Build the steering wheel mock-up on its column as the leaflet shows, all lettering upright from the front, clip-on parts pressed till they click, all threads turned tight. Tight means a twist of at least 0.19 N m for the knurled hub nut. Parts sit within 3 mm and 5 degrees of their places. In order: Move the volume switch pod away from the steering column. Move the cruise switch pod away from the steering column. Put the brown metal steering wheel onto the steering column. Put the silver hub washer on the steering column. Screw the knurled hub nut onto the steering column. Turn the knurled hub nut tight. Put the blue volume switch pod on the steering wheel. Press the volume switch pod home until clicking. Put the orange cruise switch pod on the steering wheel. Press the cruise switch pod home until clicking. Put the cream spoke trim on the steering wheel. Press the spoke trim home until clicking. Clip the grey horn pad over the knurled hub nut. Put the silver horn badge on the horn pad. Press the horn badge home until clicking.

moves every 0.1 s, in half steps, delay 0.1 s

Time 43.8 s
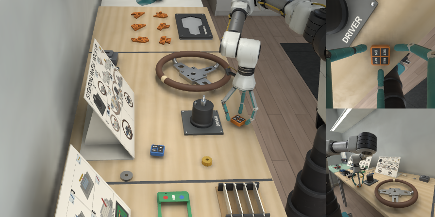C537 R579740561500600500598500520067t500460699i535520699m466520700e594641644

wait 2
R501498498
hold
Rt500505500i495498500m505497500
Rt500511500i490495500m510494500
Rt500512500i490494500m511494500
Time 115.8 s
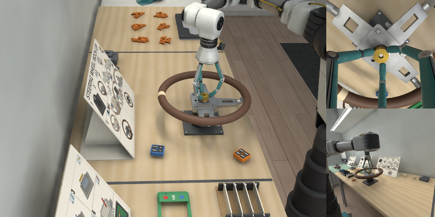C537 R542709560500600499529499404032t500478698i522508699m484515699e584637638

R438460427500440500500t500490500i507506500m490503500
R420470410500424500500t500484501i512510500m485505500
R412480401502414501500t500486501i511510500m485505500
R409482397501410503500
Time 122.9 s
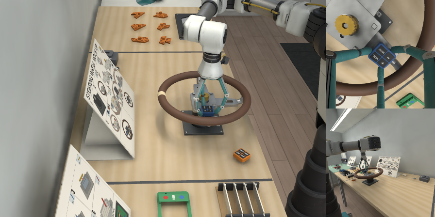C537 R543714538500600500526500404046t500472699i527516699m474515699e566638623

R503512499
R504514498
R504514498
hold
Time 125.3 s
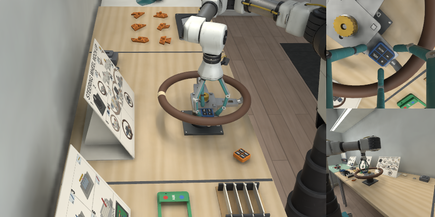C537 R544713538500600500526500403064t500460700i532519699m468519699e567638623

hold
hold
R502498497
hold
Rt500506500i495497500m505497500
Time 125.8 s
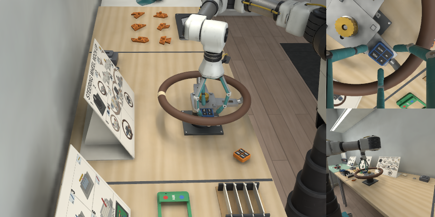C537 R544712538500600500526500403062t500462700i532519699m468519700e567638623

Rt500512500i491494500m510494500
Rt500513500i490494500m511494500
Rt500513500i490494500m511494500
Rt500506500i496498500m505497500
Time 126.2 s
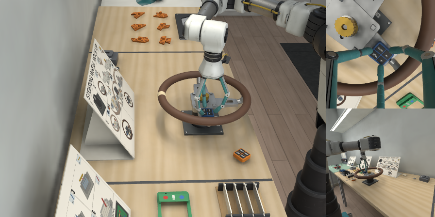C537 R544712538500600500526500403034t500477700i521512699m480512700e567638623

Rt500504500i496498500m504497500
Rt500504499i496498499m505497499
Rt500512496i486492496m514492495
R502502497t500501500i499500500m501499500
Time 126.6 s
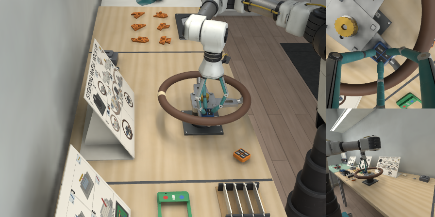C537 R544712538500600500526500403016t500486698i513508698m488507698e567638623

R502508497t500496501i502502501m496503501
R502514497e504502505
R504518498i502501501m497502501
R503522499t500498501
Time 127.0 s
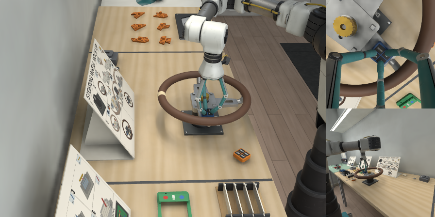C537 R544713537500600500526500403020t500483699i515509698m486508698e566637623

R503528499m497502501
R503532499
Rt500497502i502501502m496502502
Rt500501500i497498500m503499500
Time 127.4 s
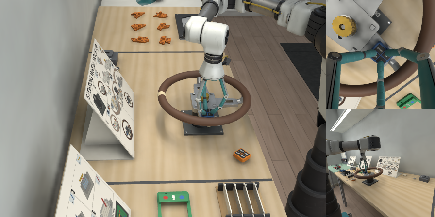C537 R544714537499600500526500403020t500483698i515509698m486508698e566637623

Rt500508498i489494497m511494497
Rt500515496i481489493m519489493
Rt500521493i474485489m526485489
R503522495m518490491
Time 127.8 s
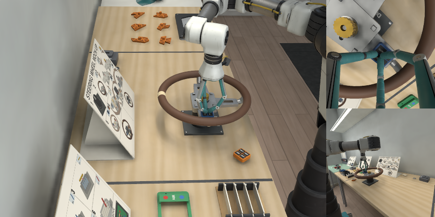C537 R544715539499600501525501403000t500491694i504499694m496499694e566638623

R506506490t500505499i494500497m506500497
R506488490t500484504i514512504m485512504
R507468488498498499500t500471505i529520505m471520505
R511448485500494500500t500469505i529518505m470519505
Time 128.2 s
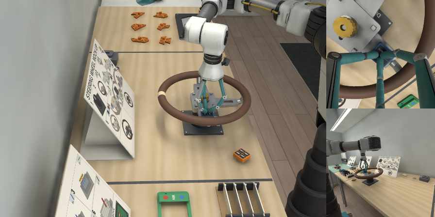C537 R544714537500600500526500403031t500474698i518510698m482510698e566637622

R527434469500482500500
R546434444500466500500t500496500
R570452415500448500500t500501500m499501500e455472442
R587472393500434500500e440478419
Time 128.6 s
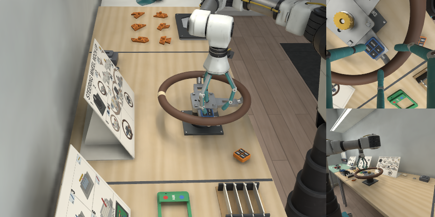C537 R550704530500600500540500409069t500459700i535520700m465520700e562633617

R596492385500428500500e435484400
R598512386500426500500
R588542399500436500500
R576572417499446497500
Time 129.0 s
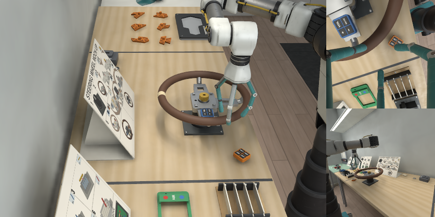C537 R566706510499600501575501434068t500459700i535520700m465521700e550631598

R554596443499464497500
R536606465498476499500
R521594484
R514572492
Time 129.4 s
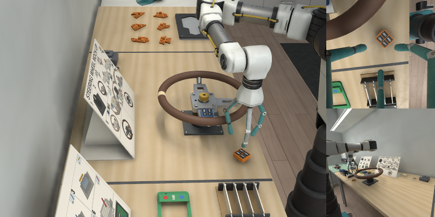C537 R572721504500600500584500445068t500459700i535520700m465521700e546641588

R506544497
hold
hold
hold
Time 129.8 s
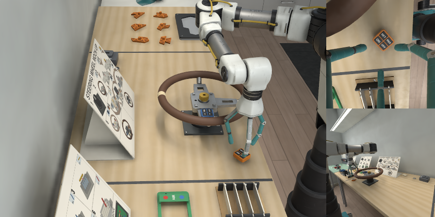C537 R572727504500600500584500446068t500459700i535520700m465521700e546644588

hold
R502516504500504500500
R504536509500508500500e506516513
R509554517500508500500
R511560520500506500500
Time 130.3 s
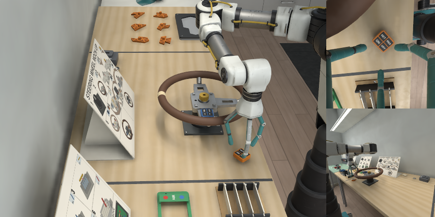C537 R572730505500600500583500444068t500459700i535520700m465521700e546646589

R512558519500504500500
R510548515
R508532507
hold
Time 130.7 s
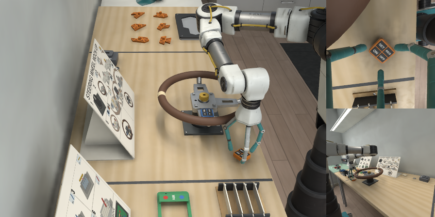C537 R574739508500600500581500442068t500459700i535520700m465521700e548651592

hold
hold
hold
Rt500503500i497499500m502498500
Rt500509500i493496500m507495500
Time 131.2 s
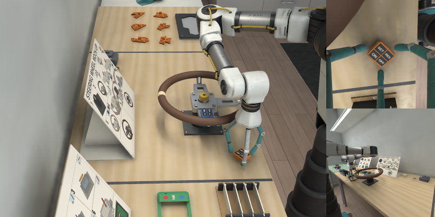C537 R574741509500600500581500442067t500460700i535520700m465520700e548652592

Rt500512500i489494500m511494500
Rt500512500i489494500m511494500
Rt500504499i495497499m505498499
Rt500507498i490494497m510494497
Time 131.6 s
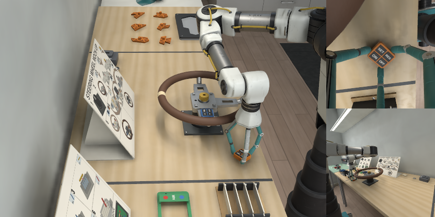C537 R574741509500600500581500442049t500470700i527516700m473516700e548652592

Rt500511496i484491495m516491495
Rt500512497
Ri484491495
hold
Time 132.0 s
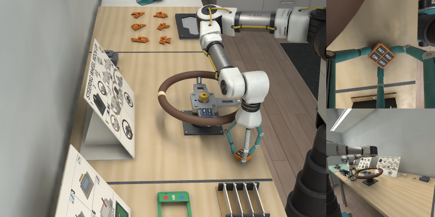C537 R574741509500600500581500442047t500472699i526515699m474515699e548652592

hold
R499476495m516491495
R497448489
R495416485
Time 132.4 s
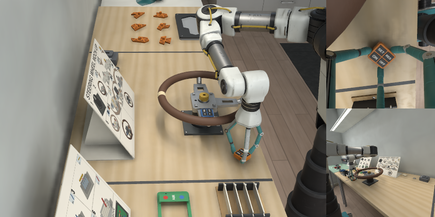C537 R574738508500600500581500442046t500472699i527515699m474515699e547651591

R496392484e495434497
R498368487
R499352490i483492496m515492496
R501348494
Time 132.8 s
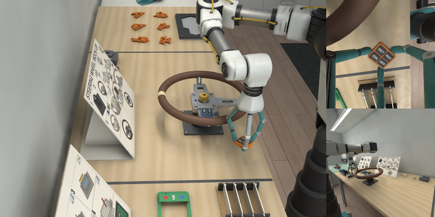C537 R573718506500600500581500442046t500472699i527515699m474515699e547639590

R502354497
R504378498
R504408498
R504446498
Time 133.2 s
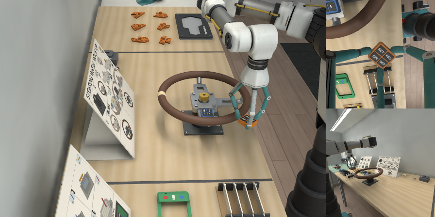C537 R573698506500600500581500442046t500472699i526515700m474515699e548628591

hold
R503490499
hold
hold
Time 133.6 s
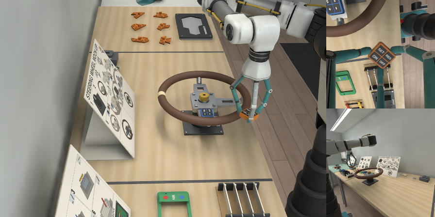C537 R573694506500600500581500442046t500472699i526515700m474515699e548626591

hold
Rt500510498i483492495m516493496 B501498500
B503491500
B507481500
R500498504 B510470500
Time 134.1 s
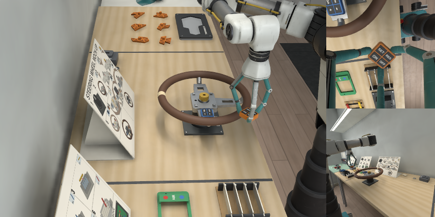C537 R572694507500600500581500442046t500472699i527515699m474515699e547626595

B513460500
B516451501
B519445501
Ri482493495 B520441500
